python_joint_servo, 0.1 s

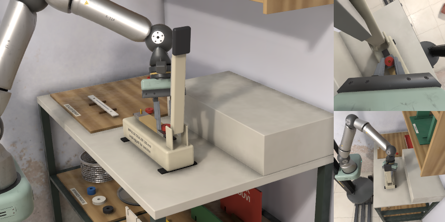R joints -24 28 -58 102 4 60 79, 464 -241 99, -13 -32 -94, -93 37 0, 25. Torso joints 391. Base. Camera -122 -1436 645, 41 84 -36, 89 -46 -4
arm.servo_j([-0.419, 0.488, -1.020, 1.772, 0.069, 1.045, 1.382])
arm.gripper.move(0.025)
torso.move(0.391)
base.move(0.000, 0.000, 0.000)

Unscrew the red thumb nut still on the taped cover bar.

arm.servo_j([-0.392, 0.323, -0.924, 1.903, -0.035, 0.834, 0.984])
arm.gripper.move(0.015)
